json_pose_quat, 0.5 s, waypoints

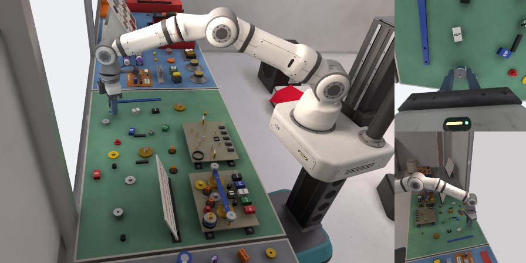R 721 -306 39, -1 0 -100, -8 100 0, 30. Base. Camera 852 659 730, -35 -69 -63, -92 37 10
{"arm": {"position": [0.721, -0.306, 0.039], "rotation": [0.005, 0.042, -0.999, -0.002], "gripper": 0.030}, "base": [0.000, 0.000, 0.000]}

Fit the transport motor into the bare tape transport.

{"arm": {"position": [0.662, -0.221, 0.068], "rotation": [0.005, 0.060, -0.998, -0.003], "gripper": 0.000}}
